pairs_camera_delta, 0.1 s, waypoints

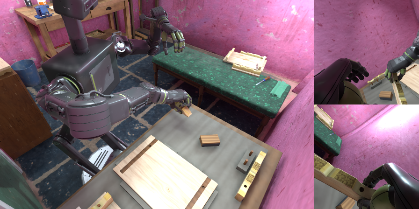R 120 18 828, 47 68 56, 77 -63 13, 19, tips 15 27 125, 23 61 125, 6 61 124, -10 44 56, -22 42 51. L 68 -253 873, 11 98 18, -55 -9 83, 63, tips 15 -8 124, 21 -85 126, 4 -86 125, -12 -86 122, -27 -88 109. Base. Camera 797, 1 -72 -69

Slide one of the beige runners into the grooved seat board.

R: position x=+14 y=-19 z=-24 rotation rx=-5.9 ry=-9.0 rz=-14.2 grip=-15 thumb thumb_x=+2 thumb_y=+31 thumb_z=-12 index index_x=-2 index_y=-14 index_z=-6 middle middle_x=+0 middle_y=-10 middle_z=-5 ring ring_x=+0 ring_y=-1 ring_z=+0 little little_x=+1 little_y=-1 little_z=+1 | L: position x=-17 y=+42 z=-19 rotation rx=+12.2 ry=+12.9 rz=+1.6 grip=+1 thumb thumb_x=+0 thumb_y=+0 thumb_z=+0 index index_x=+0 index_y=+0 index_z=+0 middle middle_x=+0 middle_y=+0 middle_z=+0 ring ring_x=+0 ring_y=+1 ring_z=+0 little little_x=+0 little_y=+1 little_z=-1 | base forward=+0 left=+0 turn_left=+0.0
